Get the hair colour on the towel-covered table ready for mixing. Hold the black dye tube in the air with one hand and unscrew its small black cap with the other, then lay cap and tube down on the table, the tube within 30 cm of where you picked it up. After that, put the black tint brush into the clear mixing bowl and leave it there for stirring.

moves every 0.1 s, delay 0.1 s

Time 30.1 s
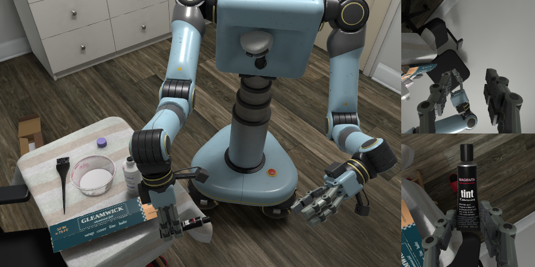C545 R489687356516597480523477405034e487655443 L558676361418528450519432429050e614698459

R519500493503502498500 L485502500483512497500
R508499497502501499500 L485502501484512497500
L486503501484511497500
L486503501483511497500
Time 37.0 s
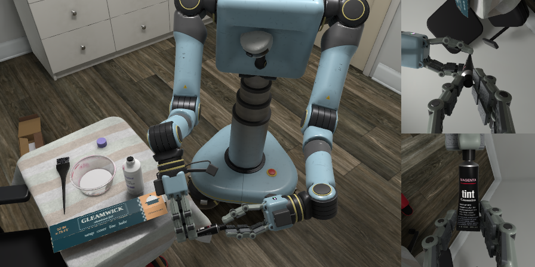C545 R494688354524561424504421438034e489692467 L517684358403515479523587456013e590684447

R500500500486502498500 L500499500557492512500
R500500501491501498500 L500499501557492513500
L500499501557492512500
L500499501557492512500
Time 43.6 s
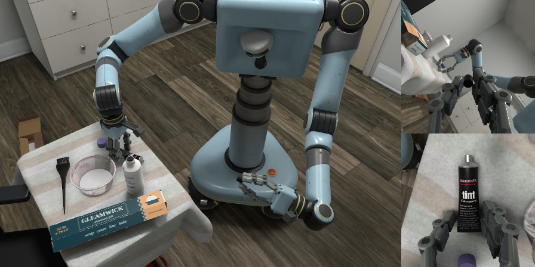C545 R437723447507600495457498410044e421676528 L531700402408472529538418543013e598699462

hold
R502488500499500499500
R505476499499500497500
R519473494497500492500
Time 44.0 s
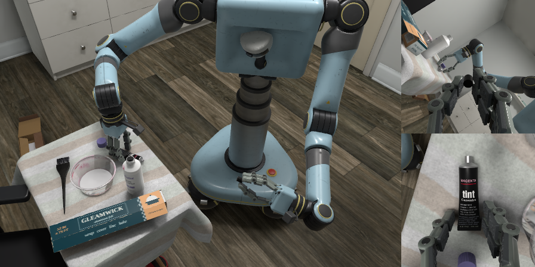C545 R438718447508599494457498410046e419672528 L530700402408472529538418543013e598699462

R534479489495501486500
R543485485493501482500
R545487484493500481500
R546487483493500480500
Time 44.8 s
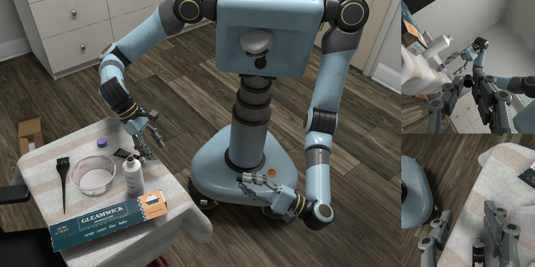C545 R471706434554581478457504410047e427683522 L530700402408472529538418543013e598699462

R543487477493499480500
R542487476493499481500
R542487474493499481500
R542487472494498481500
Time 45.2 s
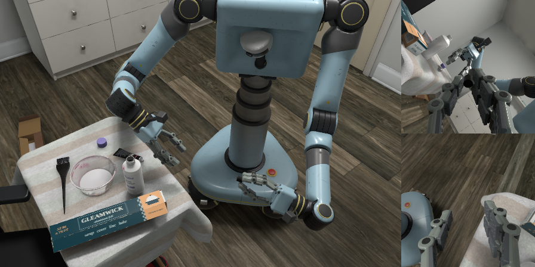C545 R488701424574562472460507409047e441696513 L530700402408472529538418543013e598699462

R541487471494498480500
R540487470494498480500
R540488471495499481500
R540492474496499485500
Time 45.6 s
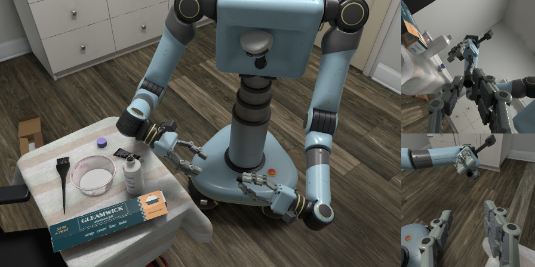C545 R505696413588537471465511407047e460704502 L530700402408472529538418543013e598699462

R538497479497499490500
R530502486498500495500
R520503492
R509503497
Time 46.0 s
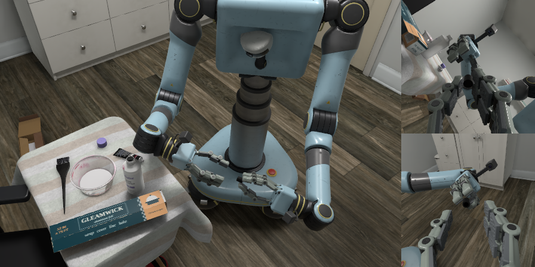C545 R518696406592527471467511406047e474707497 L531700402408472529538418543013e598699462

R503501499
hold
hold
R506502500500500500484
R513505499500500500477
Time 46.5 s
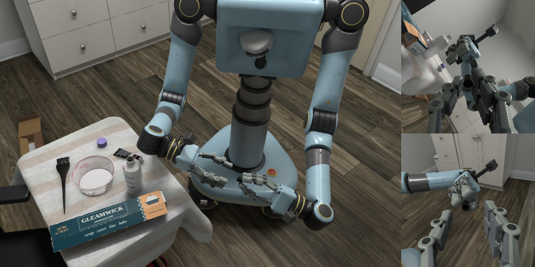C545 R519696406592527471467511406046e476708496 L531700402408472529538418543013e598699462

R516506498
R514504498
R511503498
R509502498
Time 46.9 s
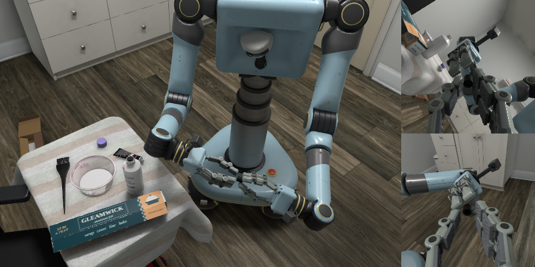C545 R525699405592527471467511406024e482709496 L531700402408472529538418543013e598699462

R505501499
hold
hold
R500500500500500500485
hold
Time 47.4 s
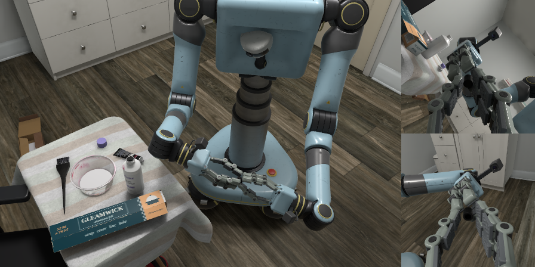C545 R527699404592527471467511406024e484709496 L531700402408472529538418543013e598699462

hold
hold
R500499500
L501500501500501500500
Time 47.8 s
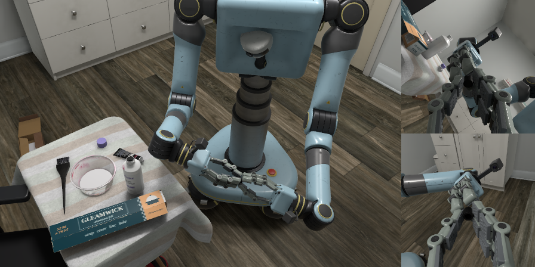C545 R527699404592527471467511406014e484709496 L531700402408472529538418543013e598699462

R500499500499500500494
hold
hold
hold
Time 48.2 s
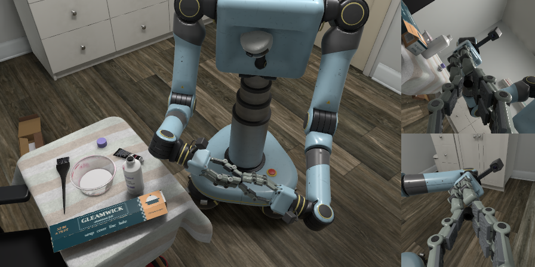C545 R527699404592527471467511406013e484709496 L531700402408472529538418543013e598699462

hold
L500500501500500500510
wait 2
L500499500
hold
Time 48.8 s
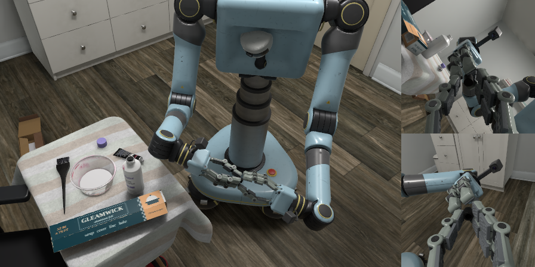C545 R527699404592527471467511406013e484709496 L531700402408472529538418543024e598699462

hold
R488496505501500501500 L509502497
R475492511502500503500 L517504494500500500515
R463487519504501508500 L523506492
R458485524506501514500 L523506493499500500519
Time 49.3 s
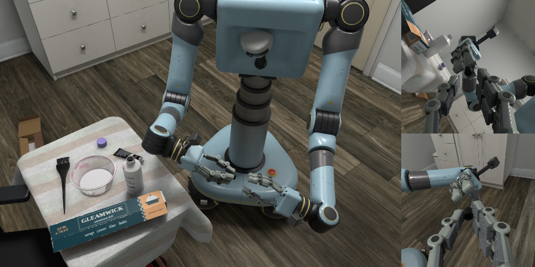C545 R518696408590533471466512407013e474708498 L536702400408472529538418543037e602698460

R455483528507501517500 L519505494
R454483528508500518504 L513503496
R452483528509500519500
R450484527509501519500 L502500500
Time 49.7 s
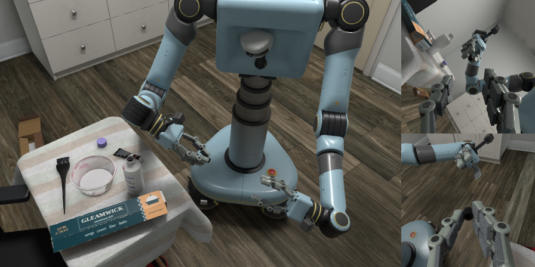C545 R499690419578557474461512409013e452700500 L542703398408472529538419544045e605697457

R448487526508501517500
R446490524508501516500
R445492522508501515500
R443495519508501514500 L500500500
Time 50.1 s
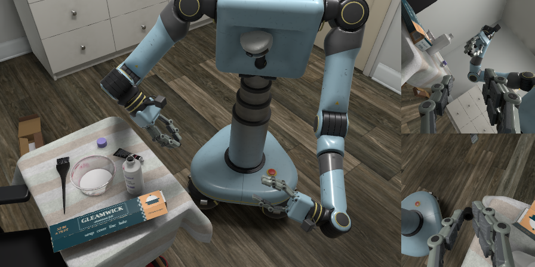C545 R477685428562576480457512411013e430684506 L542703398408472529538419544045e605697457

R442498517507501514500
R441500515506502513500
R441502514505502513500
R441504512505502512500
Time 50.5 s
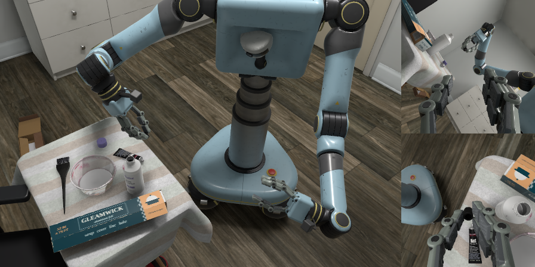C545 R454685434547587486453511413013e416667515 L542703398408472529538419544045e605697457

R441507510505502511500
R440508508505503511500
R440509507504503511500
R441510506504504511500
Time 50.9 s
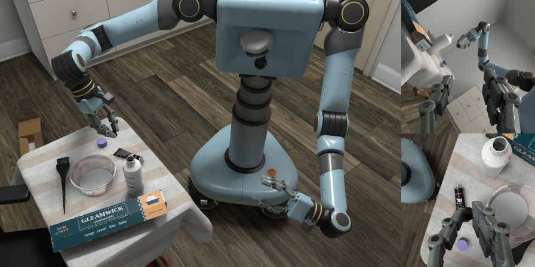C545 R429688438534594490448509415013e412656520 L542703398408472529538419544045e605697457

R441512505504504511500
R441513504504504511500
R441514502503504510500
R441515502503505510500
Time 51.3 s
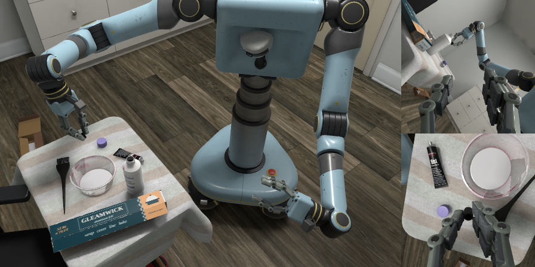C545 R406693439521598493443506418013e412657518 L542703398408472529538419544045e605697457

R441515502504505510500
R441515502504505511500
R442515502504505511500
R446517502504504510500
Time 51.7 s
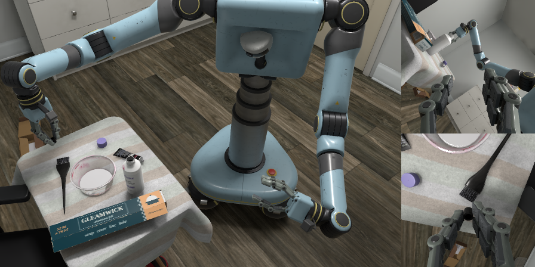C545 R382699440508600497436503423013e415661509 L542703398408473529538419544045e605697457

R458526501503503508500
R473534500502502506500
R487537500
R495535500
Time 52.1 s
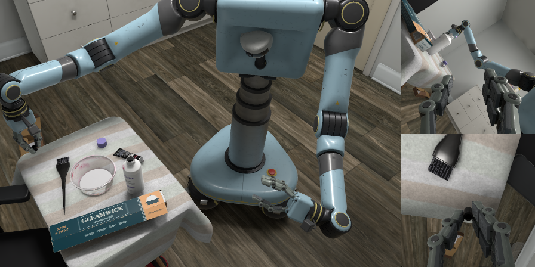C545 R369711440501600500434501425013e418664502 L542703398408473529538419544045e605697457

R500528500
R501520500
R501509500500500501500
hold
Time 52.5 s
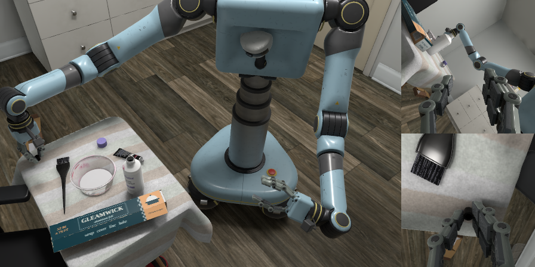C545 R369720440500600501434500425013e419667501 L542703398408472529538419544045e605697457

hold
R500500500
hold
R500500500500500500513
hold
